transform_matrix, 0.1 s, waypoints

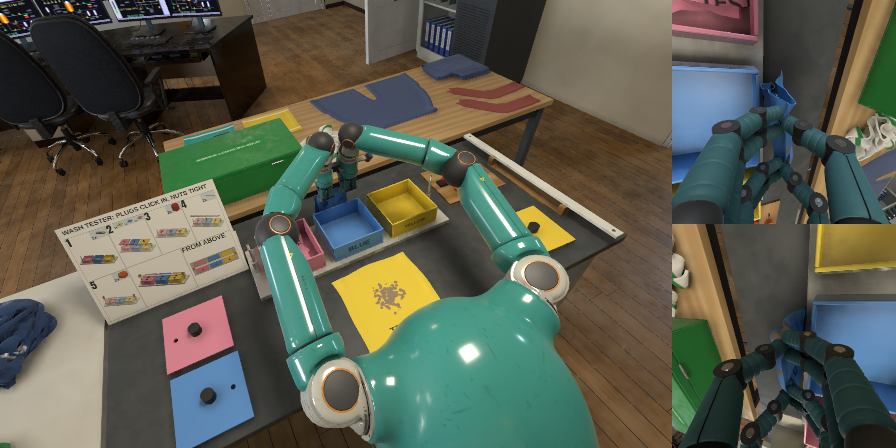R 692 -80 137, 31 2 -95, -95 1 -31, 0, tips 0 -6 144, 12 6 145, -12 7 146. L 690 0 139, 31 -2 -95, 95 1 31, 0, tips 0 6 143, 12 -8 145, -12 -7 145. Base. Camera -114 269 850, 66 -25 -71, -43 -90 -9
right matrix: -0.008 -0.952 0.307 0.692 -1.000 0.015 0.021 -0.080 -0.025 -0.307 -0.951 0.137; gripper: 0.000; thumb: 0.000 -0.006 0.144; index: 0.012 0.006 0.145; middle: -0.012 0.007 0.146
left matrix: 0.000 0.950 0.311 0.690 1.000 0.008 -0.024 0.000 -0.026 0.311 -0.950 0.139; gripper: 0.000; thumb: 0.000 0.006 0.143; index: 0.012 -0.008 0.145; middle: -0.012 -0.007 0.145
base: 0.000 0.000 0.000

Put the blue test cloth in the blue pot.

right matrix: -0.010 -0.980 0.197 0.670 -1.000 0.014 0.017 -0.080 -0.020 -0.197 -0.980 0.117; thumb: 0.000 0.000 0.141; index: 0.012 0.001 0.143; middle: -0.012 0.001 0.143
left matrix: 0.004 0.981 0.194 0.668 1.000 0.002 -0.027 0.000 -0.027 0.194 -0.981 0.119; thumb: 0.000 0.000 0.141; index: 0.012 -0.003 0.143; middle: -0.012 -0.002 0.143
base: -0.001 0.001 -0.001
